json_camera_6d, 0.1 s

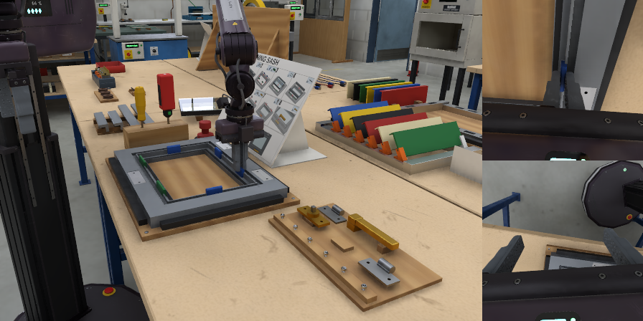R -364 -70 672, 0 93 37, -65 -28 71, 110. L -3 13 1044, 0 93 37, 90 -16 40, 6. Base. Camera 452, 0 -93 -37
{"right": {"position": [-0.364, -0.070, 0.672], "rotation": [-0.760, 0.244, -0.602, -0.650, -0.283, 0.705], "gripper": 0.110}, "left": {"position": [-0.003, 0.013, 1.044], "rotation": [-0.431, -0.331, 0.839, 0.902, -0.161, 0.400], "gripper": 0.006}, "base": [0.000, 0.000, 0.000]}

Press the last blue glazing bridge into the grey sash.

{"right": {"position": [-0.365, -0.071, 0.672], "rotation": [-0.760, 0.243, -0.603, -0.650, -0.283, 0.705], "gripper": 0.110}, "left": {"position": [-0.003, 0.011, 1.044], "rotation": [-0.431, -0.336, 0.837, 0.902, -0.163, 0.399], "gripper": 0.046}, "base": [0.000, 0.000, 0.000]}
